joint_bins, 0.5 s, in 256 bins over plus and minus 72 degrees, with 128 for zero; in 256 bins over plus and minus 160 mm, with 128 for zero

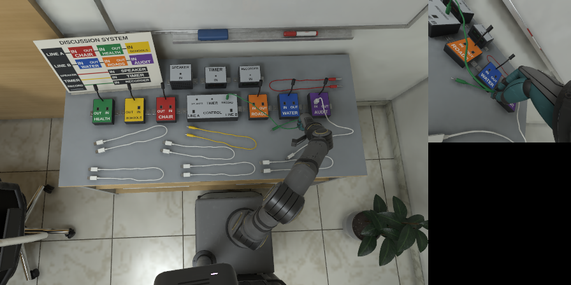R joints 34 14 -8 113 48 33 -78, 440 -233 135, -1 -3 -100, 100 0 -1, 0, tips 14 35 104, 19 41 105, 5 38 53. Torso joints 474. Base. Camera 113 136 1280, 23 -2 -97, -4 -100 2

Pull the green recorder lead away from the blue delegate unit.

135 138 129 121 135 130 117 0 128 128 128 128 128 128 128 128 128 128 128 128 128
